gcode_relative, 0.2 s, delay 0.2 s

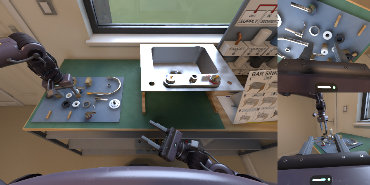R 287 -37 184, 46 86 19, 88 -47 0, 57. L 492 360 151, 10 2 -99, -23 97 0, 56. Base. Head 0 53. Camera 128 0 646, 60 0 -80, 0 -100 0

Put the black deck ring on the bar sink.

T2 G91 G1 X16.9 Y43.7 Z-11.9 A0.2 B-0.6 C6.4 S55.9
